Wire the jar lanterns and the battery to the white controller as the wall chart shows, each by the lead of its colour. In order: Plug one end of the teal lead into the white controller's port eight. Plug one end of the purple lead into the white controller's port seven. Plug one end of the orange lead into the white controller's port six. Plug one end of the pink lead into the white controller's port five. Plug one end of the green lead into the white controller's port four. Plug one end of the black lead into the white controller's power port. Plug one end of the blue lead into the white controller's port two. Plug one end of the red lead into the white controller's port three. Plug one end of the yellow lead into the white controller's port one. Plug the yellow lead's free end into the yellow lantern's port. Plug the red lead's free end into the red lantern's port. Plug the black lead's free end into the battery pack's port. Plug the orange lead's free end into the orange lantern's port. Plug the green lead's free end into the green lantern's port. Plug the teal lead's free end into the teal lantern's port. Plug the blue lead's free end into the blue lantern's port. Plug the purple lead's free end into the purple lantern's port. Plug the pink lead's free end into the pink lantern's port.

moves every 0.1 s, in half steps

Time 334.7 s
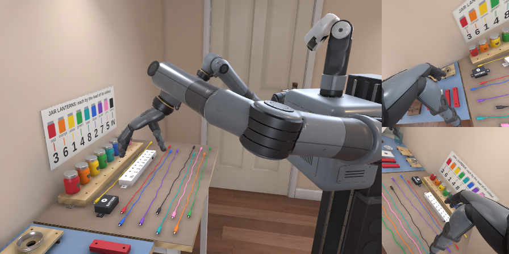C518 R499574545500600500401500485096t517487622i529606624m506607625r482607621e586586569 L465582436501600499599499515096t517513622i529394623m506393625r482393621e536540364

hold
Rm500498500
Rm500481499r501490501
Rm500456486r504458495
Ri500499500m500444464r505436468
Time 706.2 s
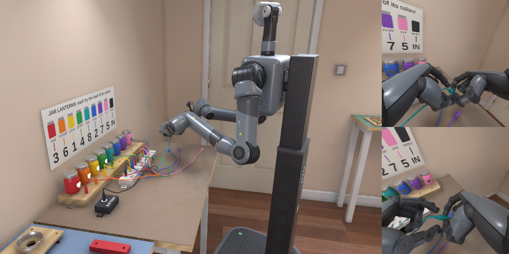C518 R477629599461571441437526573000t516534607i525555609m506545564r486542557e598608633 L476624592526567570589511456008t524474624i525433625m506465575r488467568e553607491

hold
hold
hold
L502500502t500495500i500503500
Lt500491499i500506499
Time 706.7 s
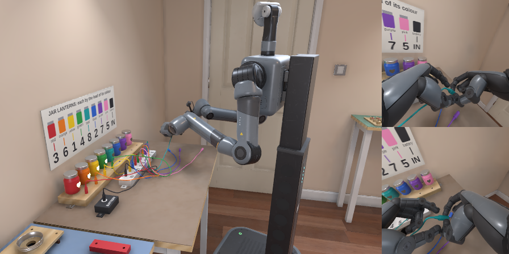C518 R477629599461571441437526573000t515535607i525555609m506545564r486542557e598608633 L477624593526566571590511457007t523473624i525434625m506465575r488467568e555607491

Lt500491499
Lt501490498i500506498
Lt501491498i499506498
Lt501491498
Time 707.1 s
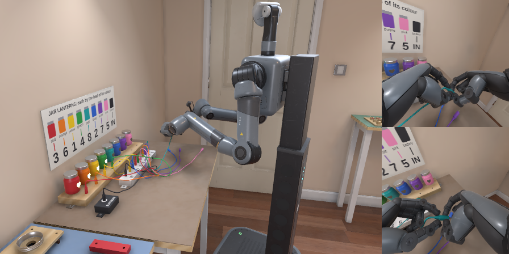C518 R477629599461571441437526573000t515534607i525555609m506545564r486542557e598608633 L477624593526566571590511457000t524462622i525440623m506465575r488467568e555607492

Lt501491498i500506498
Lt501491497
Lt501489496
Lt501487495
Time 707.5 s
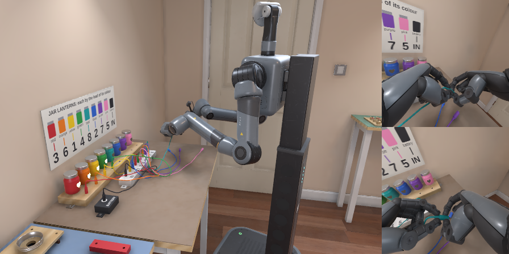C518 R477629599461571441437526573000t516535607i525555609m506545564r486542557e598608633 L477624593526566571590511457000t524459622i525440623m506465575r488467568e555607492

hold
Rt504507497 Lt501487495
Rt503505498i500494497 Lt502487494
Rt501502499i500498499
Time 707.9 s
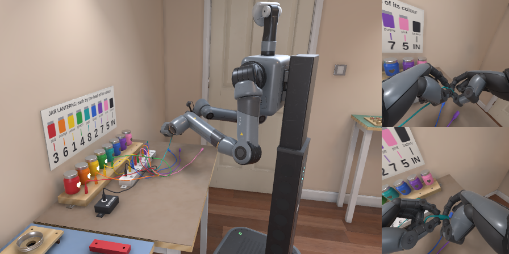C518 R477629599461571441437526573000t517534607i525555609m506545564r486542557e597608633 L477624593526566571590511457000t524457621i525438624m506465575r488467568e555607492

Rt499500500i500501500
Rt499499500i500501500
Rt499498500i500502500
Rt500497500
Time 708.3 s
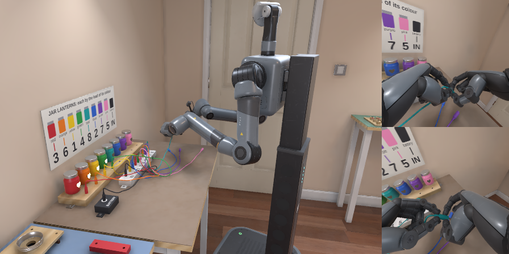C518 R477629599461571441437526573002t516533607i525558609m506545564r486542557e597608633 L477624593526566571590511457000t525456621i525437624m506465575r488467568e555607492

Rt500495500i500506499m500500502r500499501
Rt501496500i501506499m500499505r500499505
Rt501499500i500504500m500498507r500498506 L500500500
Rm500499508r500498506
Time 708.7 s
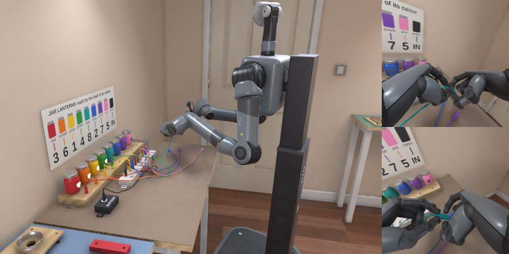C518 R477629599461571441437526573008t516529607i525563608m506544568r487541561e598608633 L477624593526566571590511457000t525455621i525437624m506465575r488467568e555607492

Rm500500506r500499505
Rr500500504
Rm500500502
Rm500500501
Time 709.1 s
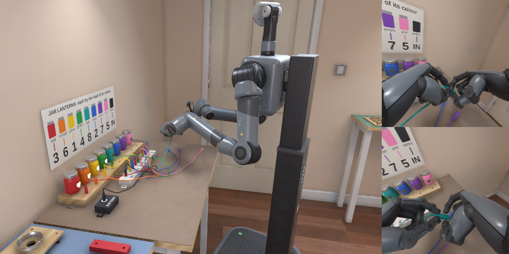C518 R477629599461571441437526573007t517530607i525563609m506544574r487540566e598608632 L477624593526566571590511457000t525455621i525437624m506465575r488467568e555607492

R502500502
R508496513
R514490526500498500500
R517488537506492499500
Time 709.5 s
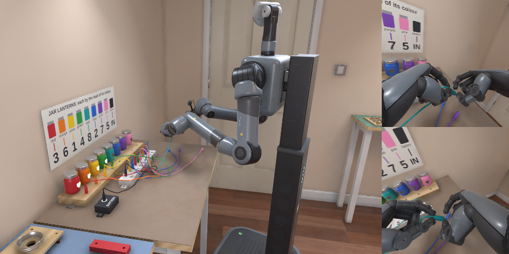C518 R479627603462571441436526573007t517530607i525563609m506544575r487540566e599608634 L477624593526566571590511457000t525455621i525437624m506465575r488467568e555607492

R515488538512484498500 L498498500
R509490538518480499500 L487488492494492499500
R501492536523476497500 L474478484488482498500
R493494533523474497500 L463474477482474495500
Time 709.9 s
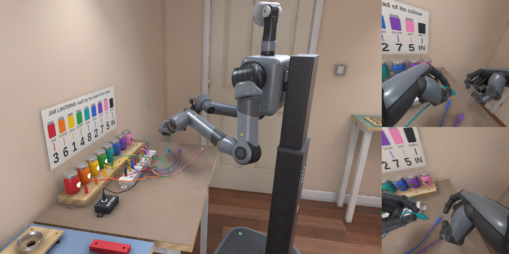C518 R481626611472580447426517565007t517530607i525563609m506544575r487540566e599605643 L473621590520570569593508464000t525455621i525437624m506465575r488467568e555608494

R487496533523474497500 L454474471478470495500
R480502527523476497500 L450478469477470495500
R475506523525476495500 L448482468477470495500
R470510514525474497500 L446486468478468497500e462504523
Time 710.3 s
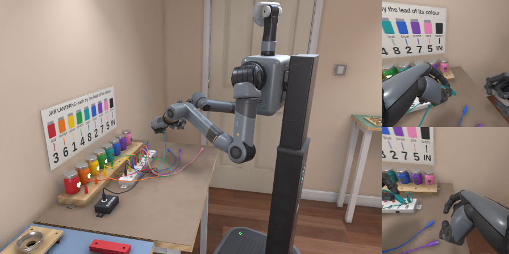C518 R477627617483589458415508552007t517530607i525563609m506544575r487540566e593599651 L461617583509580560599500485000t525455621i525437624m506465575r488467568e552610501

R468514510523474497500 L446488468478468497500e455500516
R469516504523476497500 L446490468477470495500
R470518500523476497500 L446490468477470495500
R471522494523476497500 L446494468478468495500
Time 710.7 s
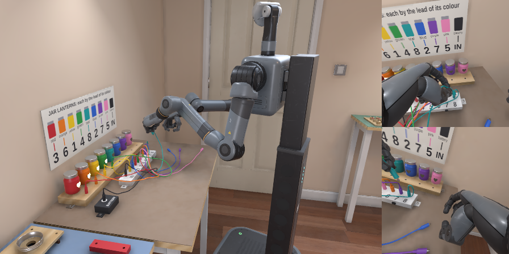C518 R470631618492595471407503536007t517530607i525563609m506544575r487540566e583594654 L449615576500588547599495509000t525455621i525437624m506465575r488467568e541610506

R473524490523476497500 L446498468478468495500
R477526489525474497500 L446498470477470495500
R482528487523474497500 L446500470476470497500
R484528484522476499500e468484497 L446504468476470497500
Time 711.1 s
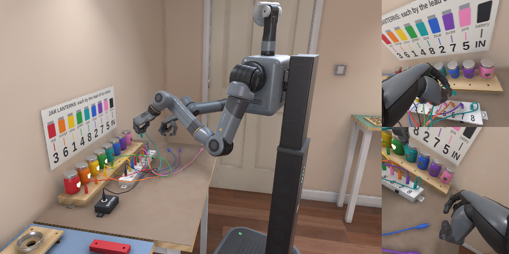C518 R466636616498599486402500520007t517530607i525563609m506544575r487540566e575591654 L439616569495594533595495529000t525455621i525437624m506465575r488467568e531608512

R488526484520478499500 L446506470478470495500
R492522485516482498500 L446508470478468495500
R496516487512486498500 L448514470477468495500
R501510494508492499500 L448518470476470497500
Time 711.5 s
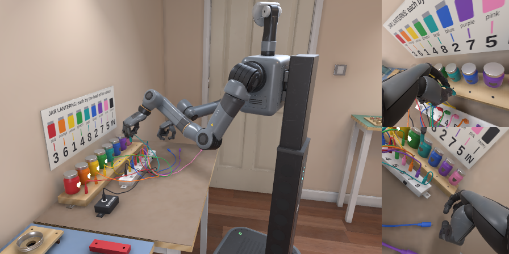C518 R464641613500600499400500505007t517530607i525563609m506544575r487540566e570589652 L426619561494599512584499554000t525455621i525437624m506465575r488467568e519604518

L449522473478472497500
L457526478480474495500
R500498500 L464528483484476496500
L472532484490486499500
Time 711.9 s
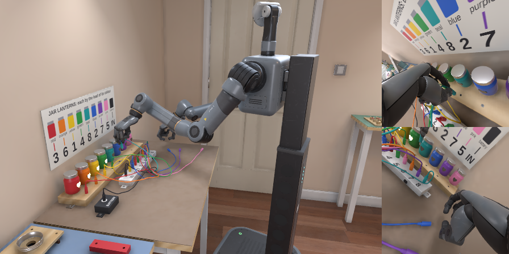C518 R464641613500600500400500505007t517530607i525563609m506544575r487540566e570589652 L417625556496600498573504568000t525455621i525437624m506465575r488467568e511598524

L476538486494494501500
L485536490
L493530495
L498518498
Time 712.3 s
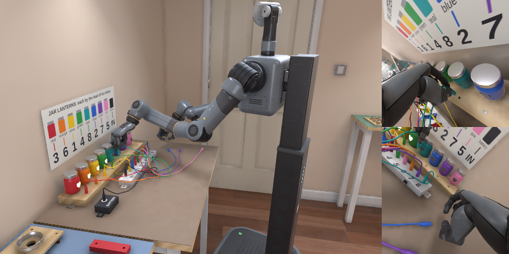C518 R464641613500600500400500505007t517530607i525563609m506544575r487540566e570589652 L414632554496600496572506569000t525455621i525437624m506465575r488467568e509597524

L500508500
hold
hold
hold
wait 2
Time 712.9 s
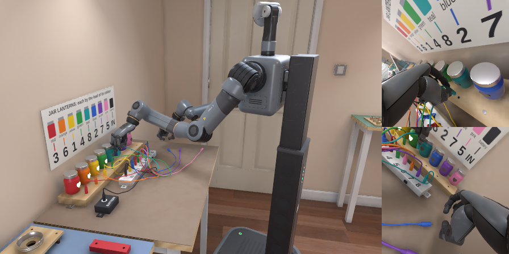C518 R464641613500600500400500505007t517530607i525563609m506544575r487540566e570589652 L414632554495600496572506569000t525455621i525437624m506465575r488467568e510598524

L503508507496498501500
L507514511490498501500
L505514511490498503500
L503514507492500503500
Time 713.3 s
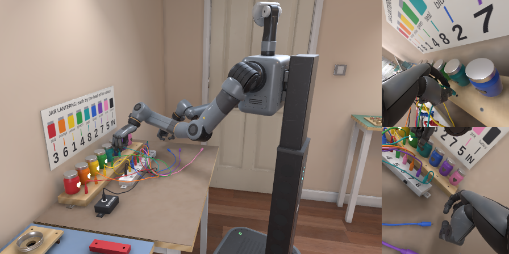C518 R464641613500600500400500505007t517530607i525563609m506544575r487540566e570589652 L414635555494599491571510569000t525455621i525437624m506465575r488467568e509597526

L502512500494500501500
L501510496
L499508496
L499508496
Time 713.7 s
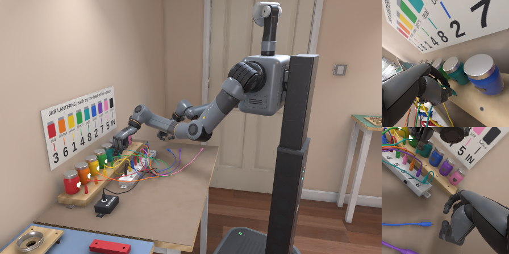C518 R464641613500600500400500505007t517530607i525563609m506544575r487540566e570589652 L414637555494599488571513569000t525455621i525437624m506465575r488467568e509597526

L499508496e497500492
L501508496e497500490
L501508496e501500494
L502508498
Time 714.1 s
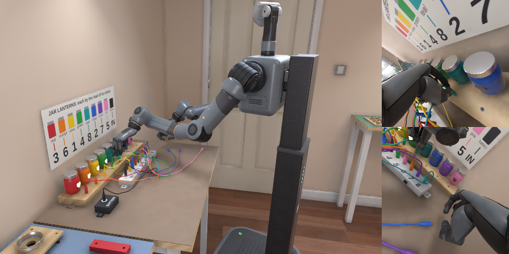C518 R464641613500600500400500505007t517530607i525563609m506544575r487540566e570589652 L414639554494599488571513569000t525455620i525437624m506465575r488467568e509597525

L504512501
L504514501
L502512500t500493498
Lt500495499
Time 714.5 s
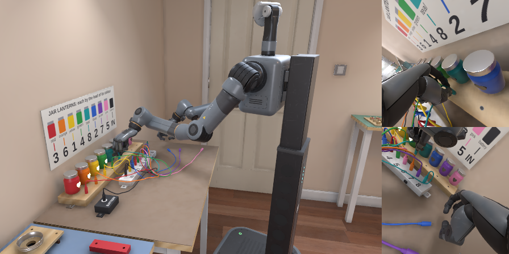C518 R464641613500600500400500505007t517530607i525563609m506544575r487540566e570589652 L415639554493599488571513569000t525455621i525436624m506465575r488467568e509597525

hold
Lt500495499
Lt500494498
Lt500493498
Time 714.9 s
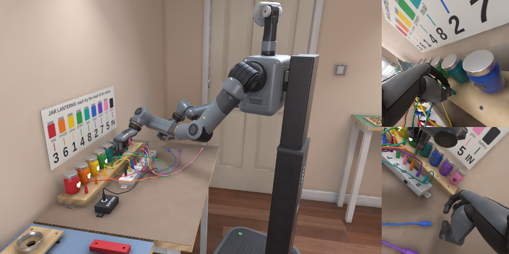C518 R464641613500600500400500505007t517530607i525563609m506544575r487540566e570589652 L415639554493599488571513569000t525455622i525437624m506465575r488467568e510597525

L500514500
L500518500
L500524498
L500526498
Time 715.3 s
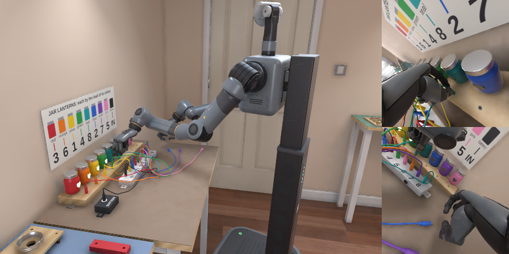C518 R465641613500600500400500505007t517530607i525563609m506544575r487540566e570589652 L414640555492599488571513569000t524455622i525436624m506465575r488467568e509597525

L503528496t501494498
Lt502494498
hold
L500510498t502494498
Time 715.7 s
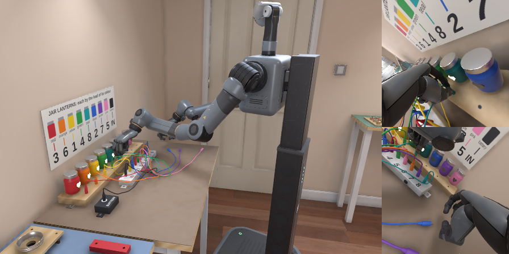C518 R465641613500600500400500505007t517530607i525563609m506544575r487540566e570589652 L415641555492599488571514569000t525454622i525436624m506465575r488467568e510598525

L500500498t502494498
L500500498t501495498
L500500498
hold
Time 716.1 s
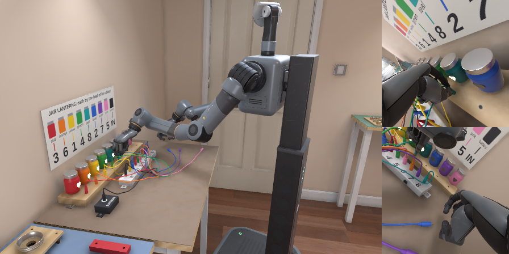C518 R464641613500600500400500505007t517530607i525563609m506544575r487540566e570589652 L415641554494599488571513569000t525456622i525437624m506465575r488467568e510598525

hold
Lt499506501i500497500
Lt501505500
Lt502505500
Lt502506500i500497500
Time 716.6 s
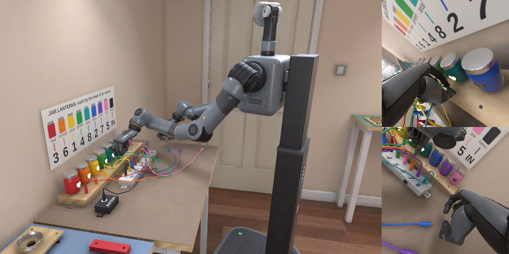C518 R464641613500600500400500505007t517530607i525563609m506544575r487540566e570589652 L415641554494599488571512569000t526460622i525434624m506465575r488467568e510598525

Lt500508501i500498500
Lt498509501i500499500
Lt498509501
Lt498508501
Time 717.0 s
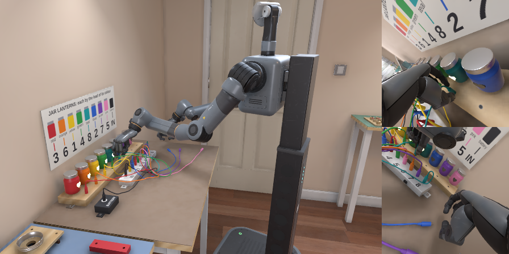C518 R464641613500600500400500505007t517530607i525563609m506544575r487540566e570589652 L415641554494599488571512569004t525469623i525433624m506465575r488467568e510598525

hold
hold
R503518490500494500500 L500484500
R508536483500488500500 L500464500
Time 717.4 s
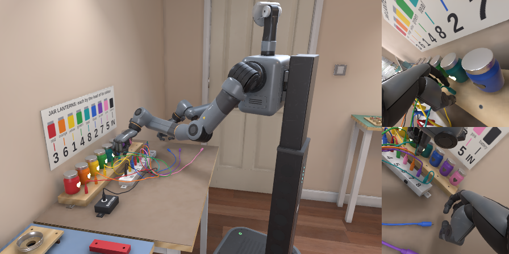C518 R464643612500600500400500503007t517530607i525563609m506544575r487540566e570589652 L415639554494599488571512569009t524474624i525433624m506465575r488467568e510598525

R511544481500484500500 L500446500
R508542485500486500500 L500436500
R506536489500488500500 L500438500
R503530494500492500500 L500448500
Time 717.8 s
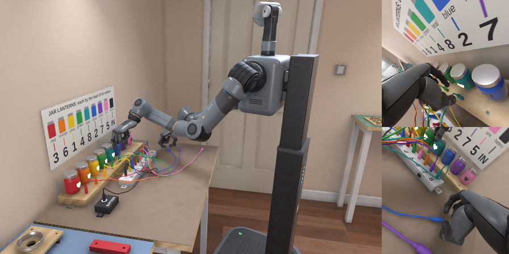C518 R466651609500600500400500493007t517530607i525563609m506544575r487540566e571590650 L415627554494599489571513569009t524474624i525433624m506465575r488467568e508596525

R502522498500496500500 L500470500
R500516500
R500512500
R500510500
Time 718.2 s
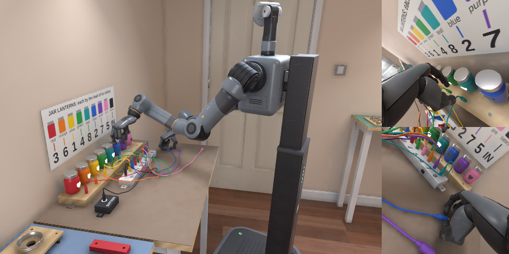C518 R466656609500600500400500491007t517530607i525563609m506544575r487540566e571591649 L415623554494599488571512569009t524474624i525433624m506465575r488467568e507596525

R500508500
R500508500
Ri500501501
Rt501499501
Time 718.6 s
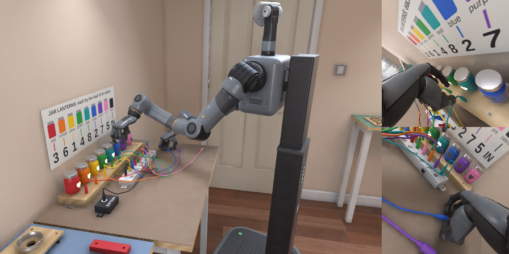C518 R466656609500600500400500491006t517530607i525562608m506544575r487540566e571591649 L415623554494599488571513569009t524474624i525433624m506465575r488467568e507596525

hold
R502506500500500500500i500502501
L500500500
Rt500501501i500499501
R502504500t500504501i500496501
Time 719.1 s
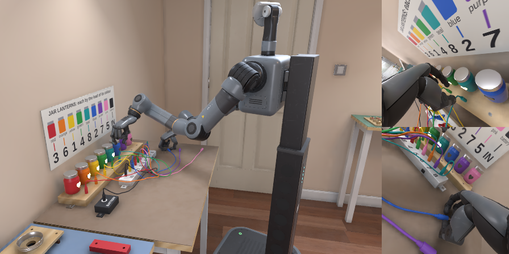C518 R466656609499600500400499491006t517530607i525562608m506544575r487540566e571592649 L415623554494599488571513569009t524474624i525433624m506465575r488467568e507596525

hold
R500504500i500495500
Rt500502500i500495500
Rt500498500i500499500
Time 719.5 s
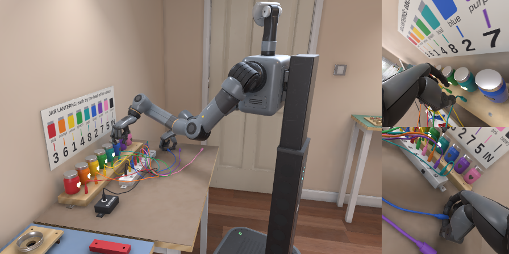C518 R466656609499600500400499491001t517533607i525557609m506544575r487540566e571592649 L415623554494599488571512569009t524474624i525433624m506465575r488467568e507596525

Rt501501499i500498499m500500499r500500499
Rt501503498i500498498m500500497r500500497
hold
Rt501504499i500497499m500500497r500500497
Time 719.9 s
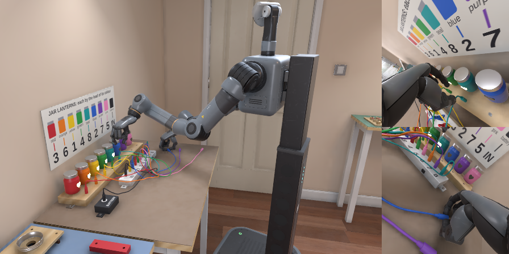C518 R466656609500600500400500491000t518533606i525557608m506544572r487540564e571592649 L415623554494599488571512569009t524474624i525433624m506465575r488467568e507596525

Rt500504499m500500497r500500497
Rm500500497
Ri500496499m500500497r500500497
R502500500t501504499m500500497r500500497 L504500501502502500500
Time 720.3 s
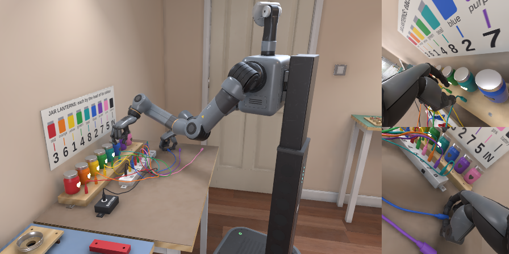C518 R466656609500600500400500491000t517534607i525557608m506544568r487540561e571592649 L415623554494599488571512569009t524474624i525433624m506465575r488467568e507596525

R502486500t501506498i499494497m500500497 L519494511508512501500
R502466502m500500497r500501497 L536488519516522500500
R500444502498500500500t501507498i499493497m500500497e497482522 L545482525520528501500
R500434500496504499500m500501498e497480524 L549482525522530503500
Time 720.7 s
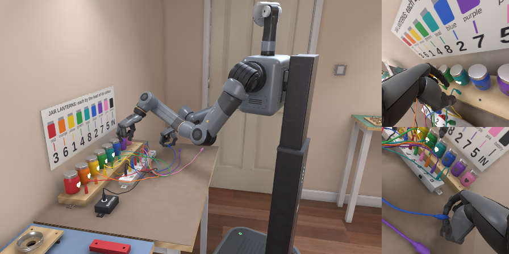C518 R466648609500600499400500491000t517534607i525556608m506544565r487541557e571590652 L422620559492600502582506557009t524474624i525433624m506465575r488467568e514600521

R498444502490514501500m500501498r500501499 L549484525522532503500
R499464504482524499500t502508497 L549488527520532501500e541522467
R502472502478528501500 L548488529520530501500e539518469
R502474502476528501500 L549488527522530501500
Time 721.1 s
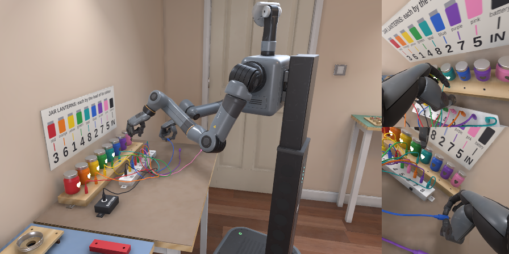C518 R466639609498599486400499509000t516535607i525556609m506545563r487542557e573590653 L433618566493598519593500537009t524474624i525433624m506465575r488467568e523606514

R502474502476528501500 L549488527522532501500
R502472500478528501500 L549490527522532501500
R504472499478528501500 L548492529522532501500
R506474499478528501500 L546492529522530501500
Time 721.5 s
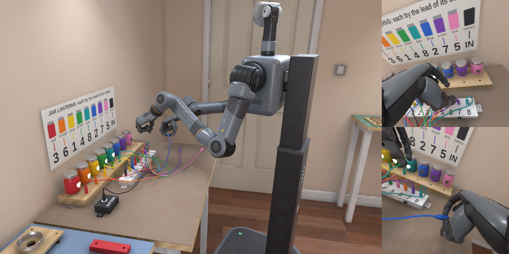C518 R467633609493595469404502529000t516535607i525556609m506545563r487542557e577594651 L444615572498593536599497514009t524474624i525433624m506465575r488467568e533608509

R509478495478528501500 L546492529522530501500
R511480493478528501500 L548494529522532501500
R516482490478528501500 L549496527522532501500
R518486484477528503500 L549498527522532501500
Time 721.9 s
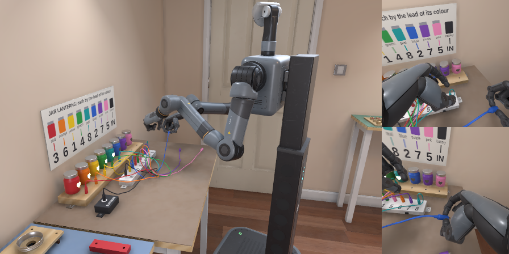C518 R469629607485589457412507546000t516535607i525556609m506545563r487542557e582598648 L453614579506587548600497493009t524474624i525433624m506465575r488467568e541610505

R521494483478528501500 L548498529522532501500
R521498483478528501500e532522474 L548500529522532501500
R521500483478528501500 L548502529520530501500
R523502483478528501500 L546506529520530501500
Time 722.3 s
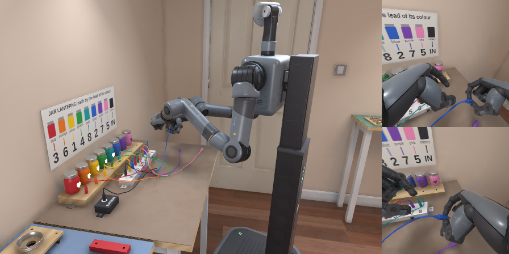C518 R473628603473580446425517563000t516535607i525556609m506545563r487542557e589604641 L465613586519578560595502468009t524474624i525433624m506465575r488467568e547609500

R523502483478526501500 L543510526520530501500
R521504483480524501500 L539514522518526501500
R514504486484520502500 L534522517512518500500
R509504491490514501500 L528530514508510499500
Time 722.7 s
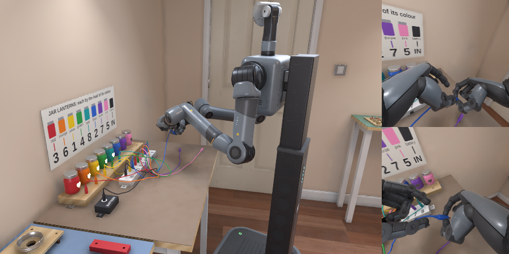C518 R477629599463572441436526572000t516535607i525556609m506545563r487542557e596608634 L474617591528571564588507453009t524474624i525433624m506465575r488467568e550609496

L517534506
L506532499
R500500500500500500500 L500522498
L498510498
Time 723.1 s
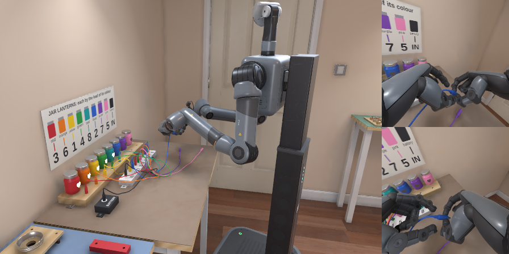C518 R477629599462571441437527573000t516535607i525556609m506545563r487542557e597608632 L475622591529570565588508452009t524474624i525433624m506465575r488467568e553608495

hold
hold
hold
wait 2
L503504505504500501500
